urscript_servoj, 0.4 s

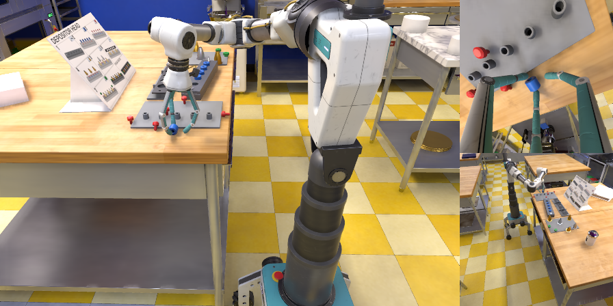R joints 51 64 -47 123 -109 99 117, 424 -252 918, 14 -2 -99, -38 92 -7, 42, tips 0 -28 200, 24 14 199, -24 14 199. Torso joints 360. Base. Camera 280 666 1438, -2 -83 -56, -100 4 -2
servoj([0.8963, 1.1087, -0.8244, 2.1425, -1.8964, 1.7337, 2.0438])
rq_move(193)
set_thumb([0.000, -0.028, 0.200])
set_index([0.024, 0.014, 0.199])
set_middle([-0.024, 0.014, 0.199])
set_torso([0.360])
set_base([0.000, 0.000, 0.0000])

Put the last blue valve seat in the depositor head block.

rq_move(212)
set_thumb([0.000, -0.019, 0.200])
set_index([0.018, 0.011, 0.199])
set_middle([-0.018, 0.011, 0.199])
